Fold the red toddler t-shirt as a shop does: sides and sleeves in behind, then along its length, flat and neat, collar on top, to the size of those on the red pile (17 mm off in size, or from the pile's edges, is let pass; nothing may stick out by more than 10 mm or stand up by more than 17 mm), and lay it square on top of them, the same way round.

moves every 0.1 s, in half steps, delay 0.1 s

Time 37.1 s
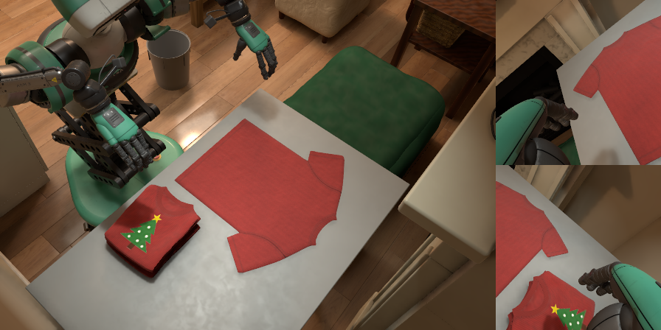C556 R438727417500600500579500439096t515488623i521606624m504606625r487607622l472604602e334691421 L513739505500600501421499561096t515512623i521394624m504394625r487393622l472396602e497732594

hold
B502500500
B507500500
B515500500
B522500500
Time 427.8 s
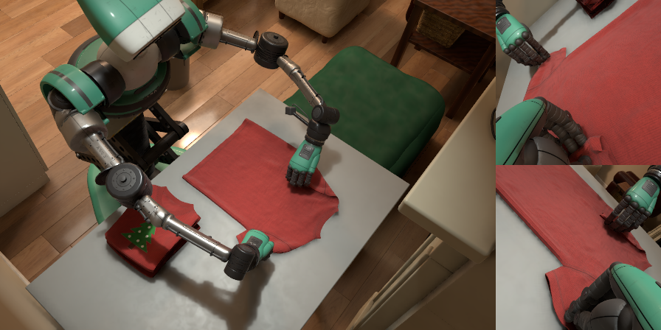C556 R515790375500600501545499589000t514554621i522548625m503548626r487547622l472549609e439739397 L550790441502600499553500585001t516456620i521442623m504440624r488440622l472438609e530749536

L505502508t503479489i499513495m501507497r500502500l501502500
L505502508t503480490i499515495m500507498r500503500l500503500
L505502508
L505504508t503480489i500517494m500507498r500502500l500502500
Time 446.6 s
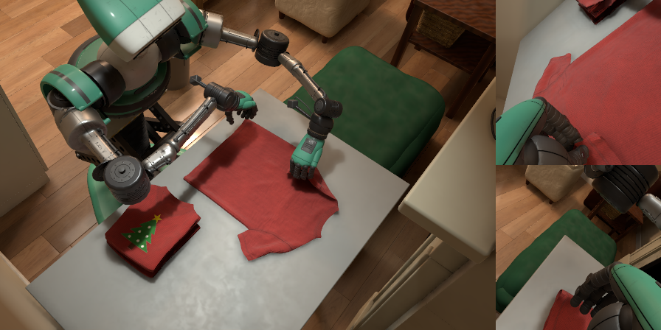C556 R505772484499600500562501579028t515525625i521569625m504568626r488569622l472570609e441732399 L550784442502600499553500585000t518452621i516440626m504448624r488449622l472447609e530747536

R524530532
R523532530
R523532530
R521530528
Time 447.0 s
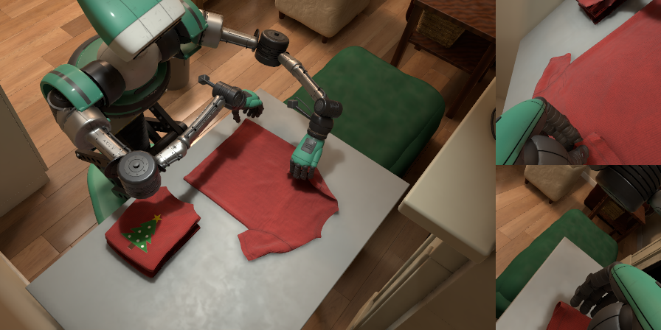C556 R511780491499600500561501579028t515525625i521569625m504568626r488569622l472570609e447735404 L550784442502600499553500585000t518452621i516440626m504448624r488449622l472447609e530747536

R512520519
hold
hold
hold
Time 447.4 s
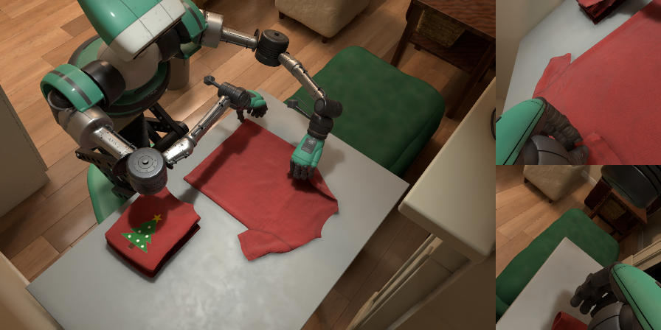C556 R512782494499600500562500579028t515525625i521569625m504568626r488569622l472570609e448736406 L550784442502600499553500585000t518452621i516440626m504448624r488449622l472447609e530747536

R500498500
R500500500
R500504500500502500500
R500510498
R502512498
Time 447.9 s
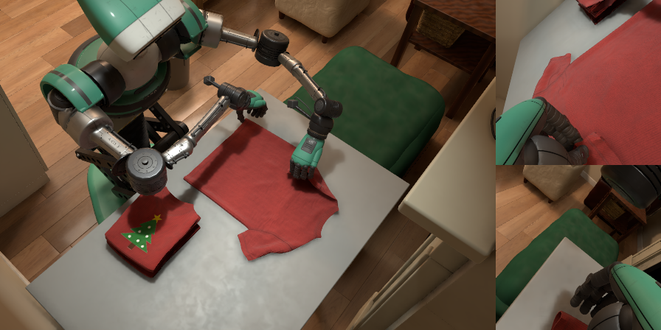C556 R512783494500600500562500578028t515525625i521569625m504568626r488569622l472570609e448737406 L550784442502600499553500585000t518452621i516440626m504448624r488449622l472447609e530747536

R502514498
R500512498
R500512498
R500512498502500498500e498500496
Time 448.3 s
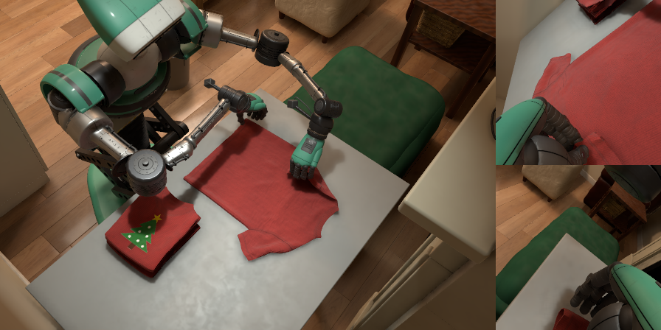C556 R513786493500600500562500578028t515525625i521569625m504568626r488569622l472570609e448738406 L550784442502600499553500585000t518452621i516440626m504448624r488449622l472447609e530747536

R502512498
R500508498
hold
hold
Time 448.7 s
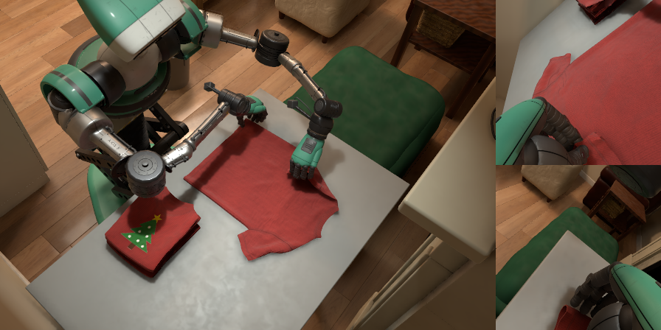C556 R513788493500600501562499578028t515525625i521569625m504568626r488569622l472570609e447738406 L550784442502600499553500585000t518452621i516440626m504448624r488449622l472447609e531747536

hold
R500500500
R500504500
R500506500
R500506500
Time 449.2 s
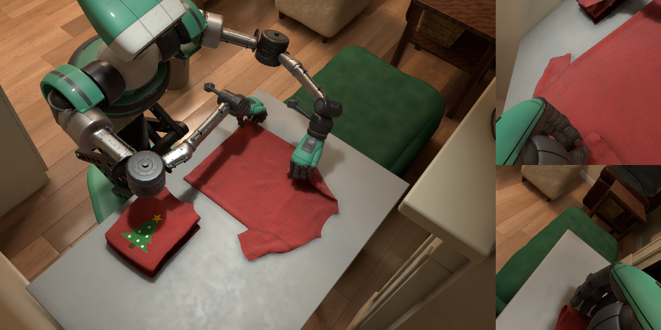C556 R513789493500600501562499578028t515525625i521569625m504568626r488569622l472570609e447739406 L550784442502600499553500585000t518452621i516440626m504448624r488449622l472447609e531747536

R500506500
R498506500
R498506502
R500508500
